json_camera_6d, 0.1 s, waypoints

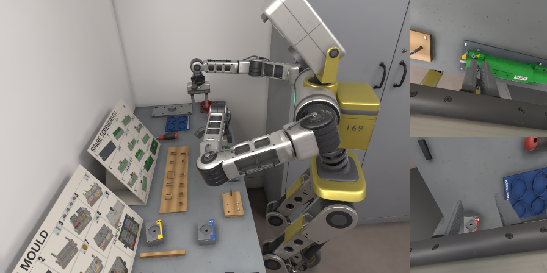R -25 -161 1425, 7 85 52, -100 7 1, 54. L 64 88 1117, 7 85 51, -4 -51 86, 8. Base. Camera 758, -7 -85 -52
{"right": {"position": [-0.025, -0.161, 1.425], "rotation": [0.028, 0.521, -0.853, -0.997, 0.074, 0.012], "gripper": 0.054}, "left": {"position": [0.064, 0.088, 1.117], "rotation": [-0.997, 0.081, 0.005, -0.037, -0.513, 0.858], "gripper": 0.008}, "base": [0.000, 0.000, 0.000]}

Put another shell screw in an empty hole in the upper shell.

{"right": {"position": [-0.025, -0.161, 1.425], "rotation": [0.038, 0.522, -0.852, -0.997, 0.078, 0.004], "gripper": 0.054}, "left": {"position": [0.060, 0.035, 1.203], "rotation": [-0.997, 0.071, 0.005, -0.033, -0.523, 0.852], "gripper": 0.007}, "base": [0.000, 0.000, 0.000]}
